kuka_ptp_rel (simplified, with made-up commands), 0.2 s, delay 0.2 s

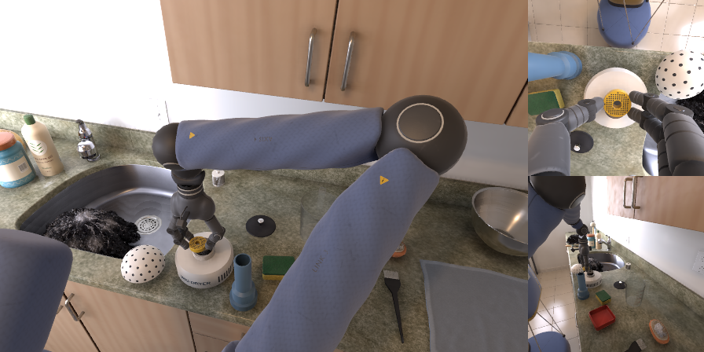R joints 138 28 -107 130 -67 36 102, 518 -47 1054, 0 0 -100, 0 100 0, 39, tips 0 -31 176, 15 30 178, -15 30 178. Torso joints 528. Camera -21 -344 1748, 77 17 -62, 24 -97 2

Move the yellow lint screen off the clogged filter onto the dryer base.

PTP_REL {A1 -1.79, A2 -0.29, A3 -0.52, A4 1.57, A5 1.01, A6 -2.56, A7 2.10}
GRIP(23.9)
